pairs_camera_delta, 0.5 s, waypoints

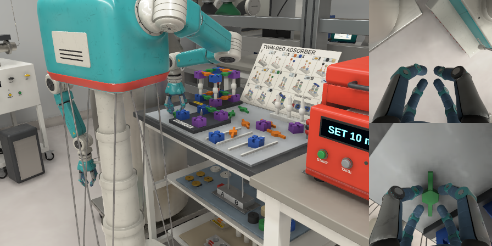R -36 -56 1548, 4 94 34, 62 24 -75, 39, tips 0 -26 123, 26 0 123, 0 26 123, -26 0 123. L -457 287 1706, 4 94 34, 76 19 -62, 20, tips 0 17 123, 17 0 123, 0 -17 123, -17 0 123. Base. Camera 1361, -4 -94 -34

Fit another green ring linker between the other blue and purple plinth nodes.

R: position x=+0 y=+9 z=+3 rotation rx=+0.1 ry=+0.0 rz=+0.0 grip=+1 index index_x=+0 index_y=+0 index_z=+0 middle middle_x=+0 middle_y=+0 middle_z=+0 ring ring_x=+1 ring_y=+0 ring_z=+0 | L: position x=+0 y=+0 z=+0 grip=-1 thumb thumb_x=+0 thumb_y=+0 thumb_z=+0 index index_x=+0 index_y=+0 index_z=+0 middle middle_x=+0 middle_y=+0 middle_z=+0 ring ring_x=+0 ring_y=+0 ring_z=+0 | base forward=+0 left=+0 turn_left=+0.0
